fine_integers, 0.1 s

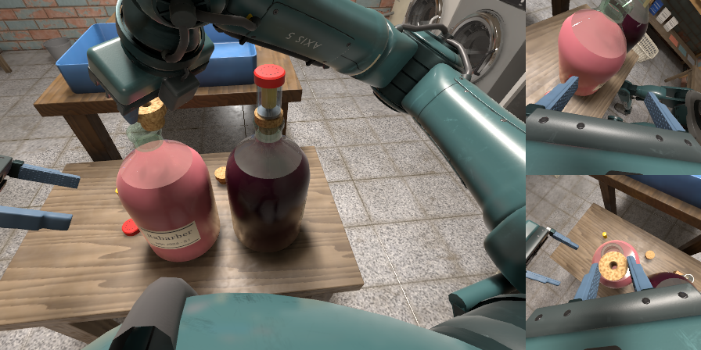R 439 25 975, 56 31 -77, 54 -84 5, 45. L 414 176 862, -4 -80 -59, -94 -18 30, 110. Base. Camera 104 -25 1165, 64 -21 -74, -32 -95 0
43892,2499,97510,-27030,-8301,-9956,4462,41359,17630,86163,18588,-13194,6246,11000,0,0,0

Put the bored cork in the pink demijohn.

46254,4066,97005,-27005,-8289,-9999,3482,41370,17627,86142,18585,-13196,6247,11000,-1,9,1
